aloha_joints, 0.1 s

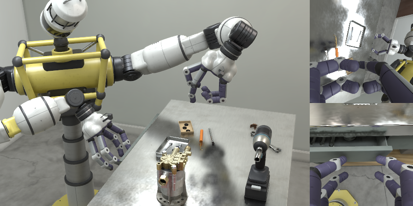R joints 81 10 -80 120 -123 78 -40, 529 211 63, 33 51 -79, 84 -54 0, 92, tips 29 -59 235, 29 59 234, -29 58 234, -29 -58 234. L joints -40 119 55 78 -35 104 -87, 614 542 355, -17 -53 -83, -26 -79 56, 0, tips 0 0 235, 29 -18 173, -29 -18 173, -29 18 173. Torso joints 446. Camera 2104 71 1045, -89 18 -41, 21 98 -3
[-0.696, 2.085, 0.956, 1.358, -0.614, 1.823, -1.515, 0.00, 0.000, 0.000, 0.235, 0.029, -0.018, 0.173, -0.029, -0.018, 0.173, -0.029, 0.018, 0.173, 1.415, 0.182, -1.392, 2.090, -2.148, 1.356, -0.690, 0.46, 0.029, -0.059, 0.235, 0.029, 0.059, 0.234, -0.029, 0.058, 0.234, -0.029, -0.058, 0.234, 0.446]

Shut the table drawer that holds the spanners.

[-0.696, 2.084, 0.956, 1.359, -0.613, 1.822, -1.515, 0.00, 0.000, 0.000, 0.235, 0.029, -0.018, 0.173, -0.029, -0.018, 0.173, -0.029, 0.018, 0.173, 1.387, 0.161, -1.404, 2.051, -2.234, 1.292, -0.692, 0.46, 0.029, -0.059, 0.235, 0.029, 0.059, 0.235, -0.029, 0.058, 0.234, -0.029, -0.058, 0.234, 0.446]
